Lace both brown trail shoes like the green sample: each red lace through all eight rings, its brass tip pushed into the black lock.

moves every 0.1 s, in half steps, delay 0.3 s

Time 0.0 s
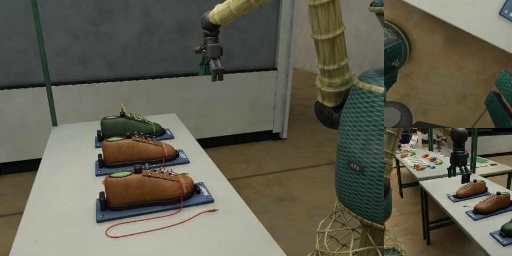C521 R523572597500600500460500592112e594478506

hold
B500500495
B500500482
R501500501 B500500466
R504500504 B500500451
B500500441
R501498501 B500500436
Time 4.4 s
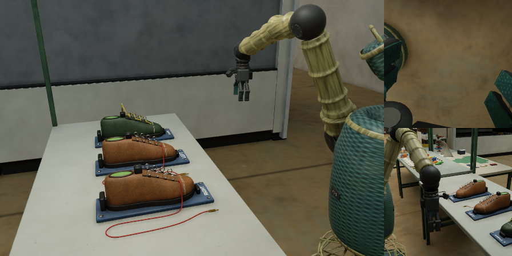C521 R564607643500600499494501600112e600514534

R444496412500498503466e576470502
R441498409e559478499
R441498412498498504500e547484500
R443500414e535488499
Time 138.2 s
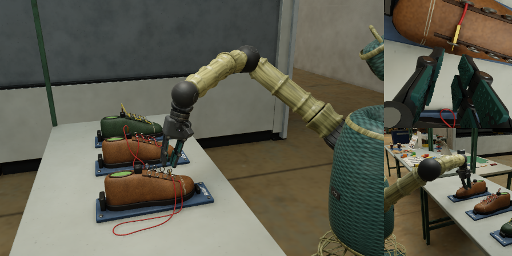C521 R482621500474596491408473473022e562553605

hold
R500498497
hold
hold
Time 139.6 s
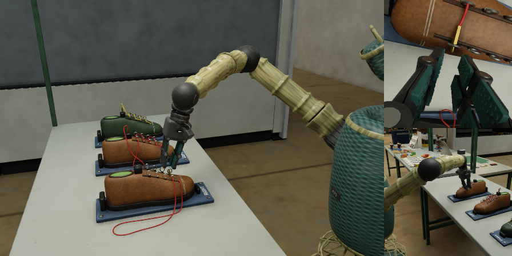C521 R482622500474596491408472473022e562553605

hold
hold
R501500499501500499486
hold
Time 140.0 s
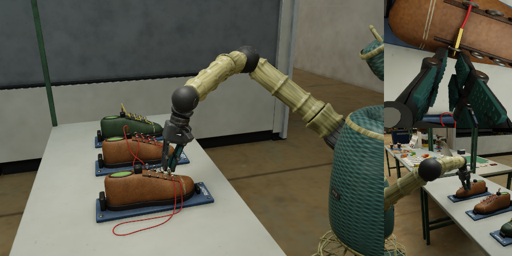C521 R482625499474596491408472473014e561554604

R499500499500500500500
hold
hold
hold
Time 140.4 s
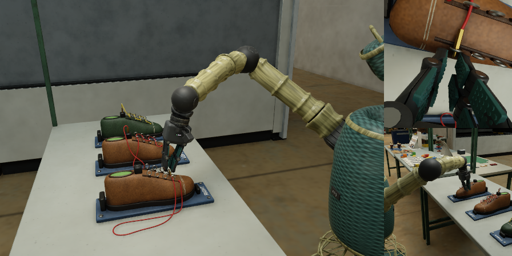C521 R482625499474596492408473473014e561554604

hold
R500498500493498498500
R501498501486496497500e496526531
R500500506
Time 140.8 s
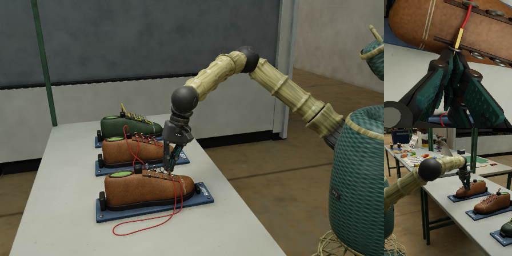C521 R481625499474596491408473473003e561554604

hold
R500498500
R500498500500500500500
hold
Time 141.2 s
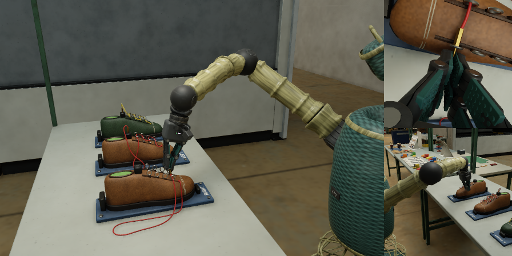C521 R481625500476596485408472473003e561557608

hold
hold
hold
hold
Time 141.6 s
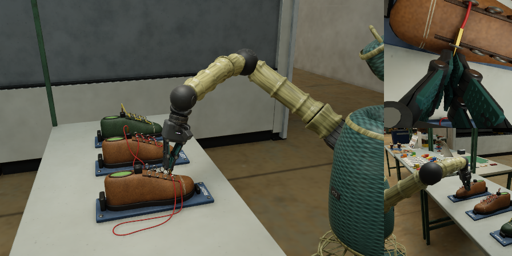C521 R481625500476596485408472473003e561557608

R501500501
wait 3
R498498507
R495496518
R494494531
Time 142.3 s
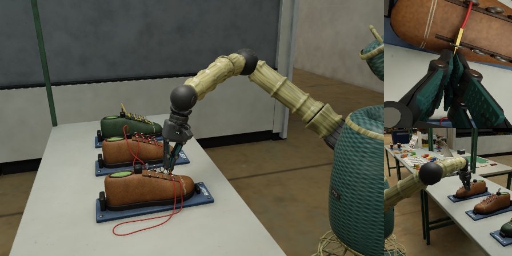C521 R481625500476596485408472473003e561557609

R493494539501502499500
R499496551503514494500e514502526
R511500561504526490500e518496527
R531512570506534489500e529490533
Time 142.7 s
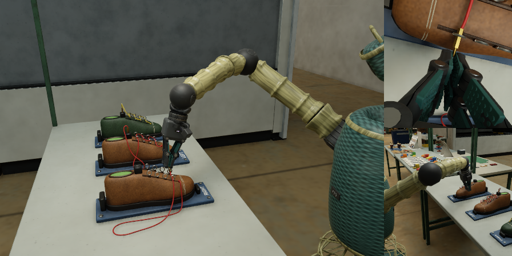C521 R480624504476596485408472473003e562558611

R548524573507538487500e534490539
R556534571506538486500
R564544564503538486500
R567552553502540484500
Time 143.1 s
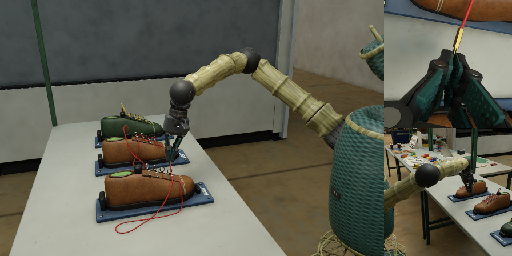C521 R483625517479597491403478489003e567557618

R564554541503540483500e519504526
R550556521502538484500e504506510
R534552504500536486500e492506497
R516536490500528489500
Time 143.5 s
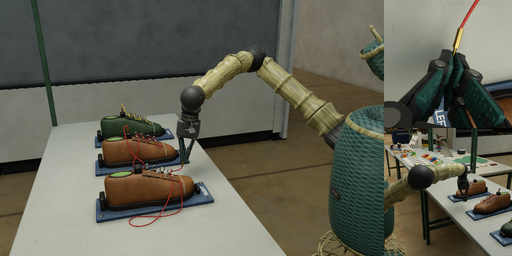C521 R497634532488599498402488518003e574556627

R503522486499518493500
R499512490499510496500
R500502497499504499510
R500500497500500500500
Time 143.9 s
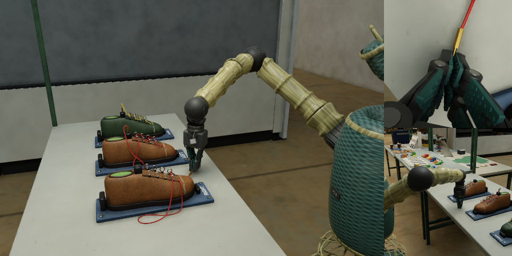C521 R504645534498600501410498543003e574557627

hold
hold
R499496499500500500504
R493488487497500503500
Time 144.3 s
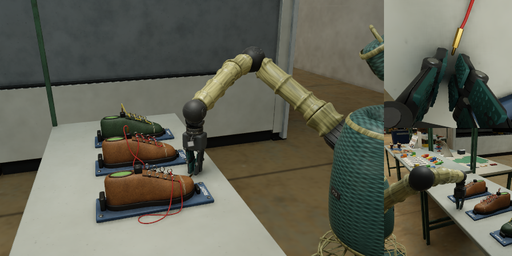C521 R504646533500600500412500547016e573557626

R487480471493500504500
R478482454490500504500
R470490443491500505500e475504471
R470498446491500505500
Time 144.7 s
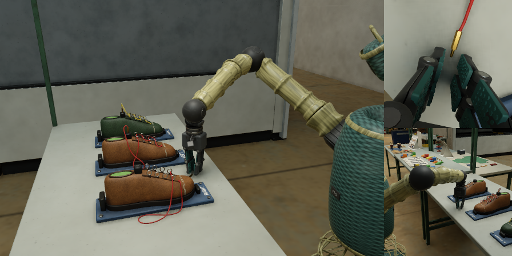C521 R504645531499600499412499547020e572557626

R478504460493500504500
R488502481494500503500
R497500491
R501500499
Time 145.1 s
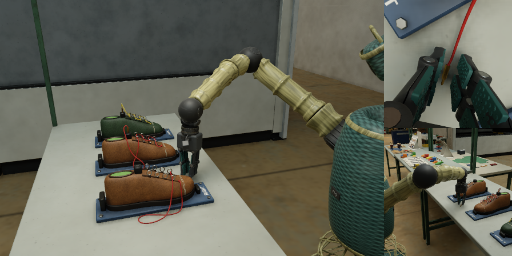C521 R498643520496600493412500547020e568557620

hold
R500502500
R499506499
R500512497
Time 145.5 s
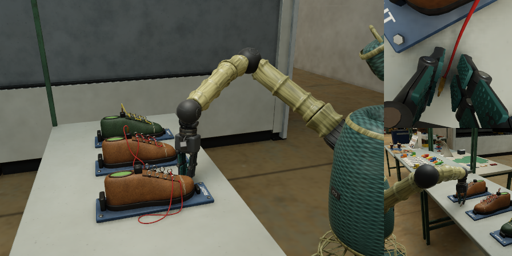C521 R496643518495599490412500547020e567557619

R499514496
R499514496
R499510499
hold
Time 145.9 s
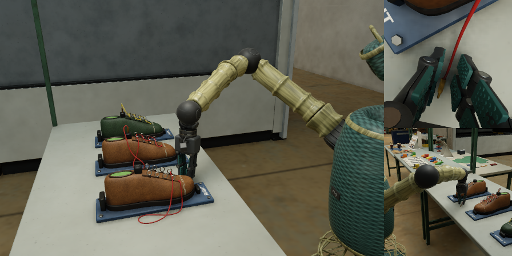C521 R496645517495599490412500547020e566558618

R500506500500500500490
R500506500500500500490
R500506500500498500490
R500504500499498501490
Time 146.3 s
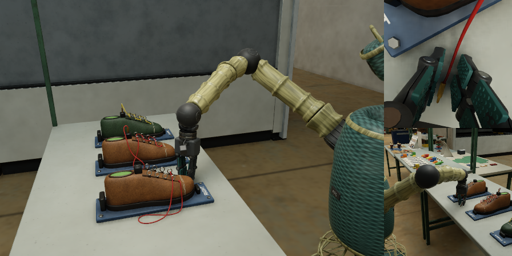C521 R496646517494599490412500547020e566558618

R500504500499500501500
hold
hold
R500504500500500500500
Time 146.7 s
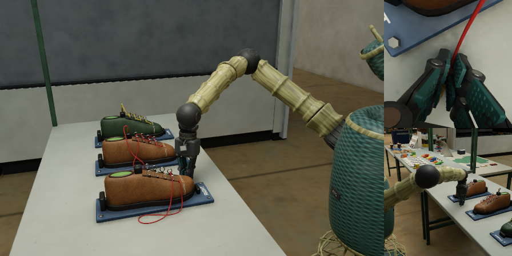C521 R496646517495599490411500546008e566558618

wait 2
R496486498500510500500e503498500
R490468498497522500500
R483452497496538498500
R476448495496550498500
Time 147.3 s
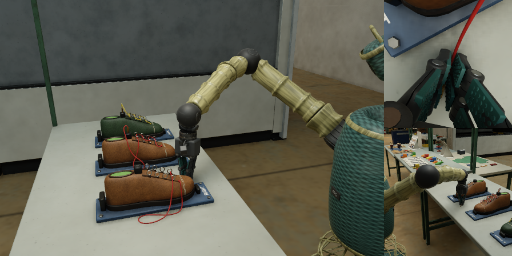C521 R496646517494599490412500547006e566558618

R469448491494556500500e511464473
R466452488496558501500e506468469
R464458485496556501500
R462460481494556503500
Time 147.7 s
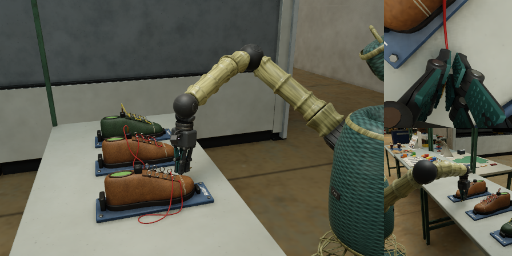C521 R492636516492599489431502572006e568553615

R464462479494558503500
R465466481494558503500e505468451
R465472478496558504500e504472449
R469478477496558504500
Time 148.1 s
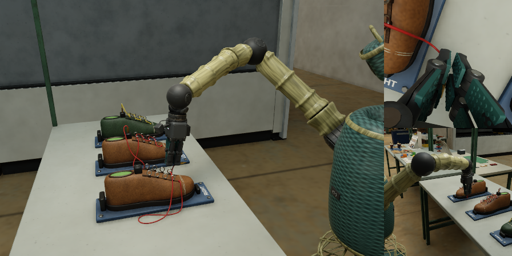C521 R483627513487599490469505595006e570546607

R475482477496558504500
R481488477497556506500
R486494480497548506500e508474448
R493498484498536504500
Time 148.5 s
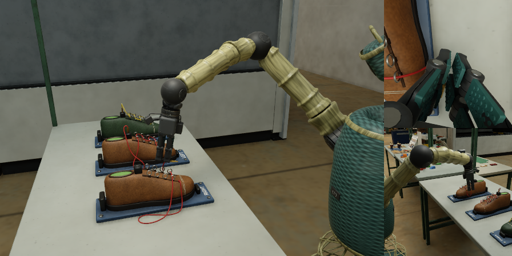C521 R476621508481598494513509599006e571539595

R499498493499520501500
R500498497
hold
R500502500500500500500
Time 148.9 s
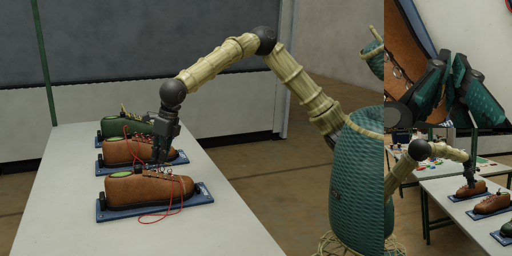C521 R473620504476597499544512589006e573533583

hold
R500500500500502500500
R494502500494516500500
R490502501489530500500
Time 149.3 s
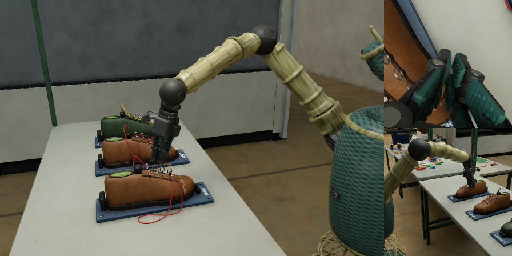C521 R473620504477597499545512589006e573532582

R491502503484542501500e506494497
R494504503482550504500
R499504501480550505500
R504502499483550505500
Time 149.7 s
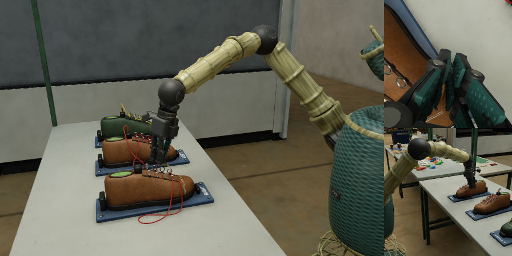C521 R472620504476597497559517579006e573532581

R508502500484548507500e530472477
R510502499486542508500
R511502500490532507500
R510500496494522506500
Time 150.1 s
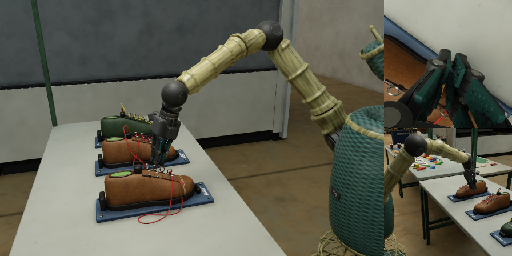C521 R472622505471595494583529548006e578527578

R507500490497512503500
R506500486
R505500485
R505500487e496502498
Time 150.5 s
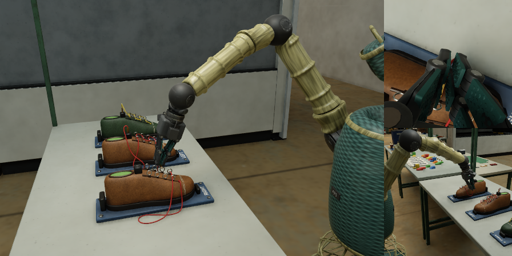C521 R474622504465593494590536527006e584522573

hold
hold
hold
hold
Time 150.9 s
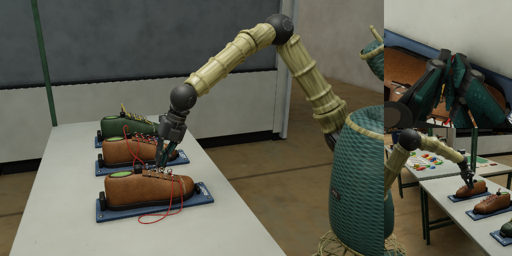C521 R475622501465593494590535526006e584521570

R500498494
R503498489
R506498480499502499500
R509500478499506499500
R506502483497506500500
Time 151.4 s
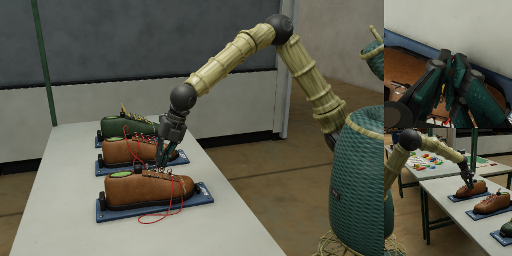C521 R475622501465593494590535526006e584521570

R505502487497506500500
hold
R502500496500500500510
R502500496500500500506
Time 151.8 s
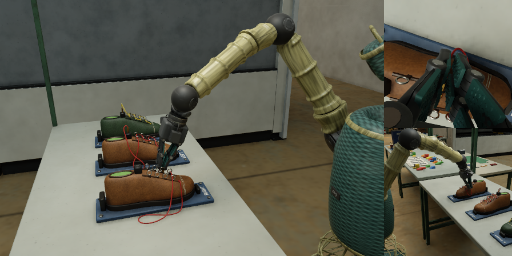C521 R476622497465594494591535523006e585521567

hold
hold
R502498496
R506488500
